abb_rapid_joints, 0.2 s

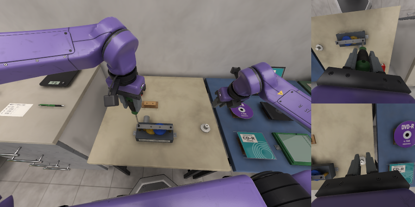R joints 164 96 32 135 46 115 10, 404 -340 155, 30 -3 -95, -11 -99 0, 20. L joints 133 27 78 109 95 105 -164, 378 33 252, 1 -1 -100, 46 89 0, 35. Torso joints 666. Base. Head -8 52. Camera 125 -11 575, 61 -9 -79, -15 -99 0
T_ROB_R: MoveAbsJ [164.2,95.7,32.2,135.4,46.3,115.0,10.0], vmax, fine, tool0;
T_ROB_R: g_MoveTo 19.7;
T_ROB_L: MoveAbsJ [132.7,27.5,77.6,108.8,95.0,104.6,-164.3], vmax, fine, tool0;
T_ROB_L: g_MoveTo 35.4;
Set_torso [665.8];
Set_base [0.0,0.0,0.0];
Set_head [-8.4,52.0];

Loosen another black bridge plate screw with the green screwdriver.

T_ROB_L: MoveAbsJ [132.2,27.5,77.4,109.8,94.3,103.5,-163.9], vmax, fine, tool0;
T_ROB_L: g_MoveTo 25.5;
Set_base [0.3,0.0,0.0];
